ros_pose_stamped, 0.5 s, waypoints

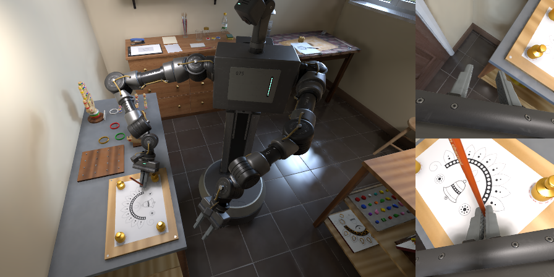R 480 -462 38, 64 -9 -76, -15 -99 0, 5. L 682 -160 100, 42 -42 -80, -71 -70 0, 42. Base. Camera 989 -110 883, -71 -7 -70, -12 99 1
right_pose: {position: {x: 0.4803, y: -0.4622, z: 0.0378}, orientation: {x: 0.936, y: -0.069, z: 0.345, w: 0.024}}
right_gripper: {position: 0.0054}
left_pose: {position: {x: 0.6816, y: -0.1595, z: 0.0995}, orientation: {x: 0.876, y: -0.366, z: 0.290, w: 0.121}}
left_gripper: {position: 0.0421}
base: {forward: 0.0000, left: 0.0000, turn_left: 0.000}

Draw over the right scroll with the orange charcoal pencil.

right_pose: {position: {x: 0.4708, y: -0.4458, z: 0.0371}, orientation: {x: 0.937, y: -0.069, z: 0.342, w: 0.024}}
right_gripper: {position: 0.0000}
left_pose: {position: {x: 0.6817, y: -0.1597, z: 0.0995}, orientation: {x: 0.876, y: -0.366, z: 0.290, w: 0.121}}
